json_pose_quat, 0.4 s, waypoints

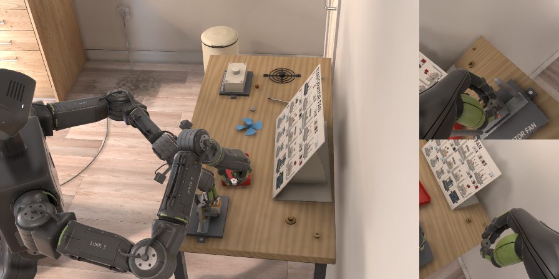R 554 -231 1148, 0 0 -100, 100 9 0, 11, tips 14 35 125, 24 61 125, 6 61 125, -10 43 56, -22 42 51. L 496 -102 955, 0 0 -100, -78 63 1, 11, tips 18 -34 123, 23 -61 125, 6 -60 125, -9 -40 62, -21 -39 56. Base. Camera 193 -1201 2193, 23 72 -65, 93 -35 -7
{"right": {"position": [0.554, -0.231, 1.148], "rotation": [0.001, 0.676, 0.737, 0.002], "gripper": 0.011, "thumb": [0.014, 0.035, 0.125], "index": [0.024, 0.061, 0.125], "middle": [0.006, 0.061, 0.125], "ring": [-0.010, 0.043, 0.056], "little": [-0.022, 0.042, 0.051]}, "left": {"position": [0.496, -0.102, 0.955], "rotation": [0.001, 0.432, -0.902, -0.003], "gripper": 0.011, "thumb": [0.018, -0.034, 0.123], "index": [0.023, -0.061, 0.125], "middle": [0.006, -0.060, 0.125], "ring": [-0.009, -0.040, 0.062], "little": [-0.021, -0.039, 0.056]}, "base": [0.000, 0.000, 0.000]}

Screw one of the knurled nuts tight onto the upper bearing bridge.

{"right": {"position": [0.554, -0.234, 1.148], "gripper": 0.000, "thumb": [0.015, 0.045, 0.121], "index": [0.022, 0.055, 0.123], "middle": [0.006, 0.056, 0.124], "ring": [-0.010, 0.043, 0.055]}, "left": {"position": [0.498, -0.102, 0.956], "rotation": [-0.001, 0.110, -0.994, 0.002], "gripper": 0.000, "thumb": [0.015, -0.045, 0.119], "index": [0.022, -0.055, 0.123], "middle": [0.006, -0.054, 0.122], "ring": [-0.009, -0.040, 0.058], "little": [-0.021, -0.040, 0.053]}}
